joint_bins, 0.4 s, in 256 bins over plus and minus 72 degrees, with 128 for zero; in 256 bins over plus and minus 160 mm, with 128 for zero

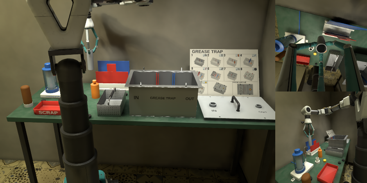R joints 83 36 -91 90 -96 85 0, 530 -98 267, 0 0 -100, -58 -82 0, 33, tips 0 -22 198, 20 12 199, -20 12 199. Torso joints 482. Base. Camera -976 -82 610, 90 -19 -39, -21 -98 -1

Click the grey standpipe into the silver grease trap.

128 134 128 135 128 128 130 27 128 128 128 128 128 128 128 128 128 128 128 128 128
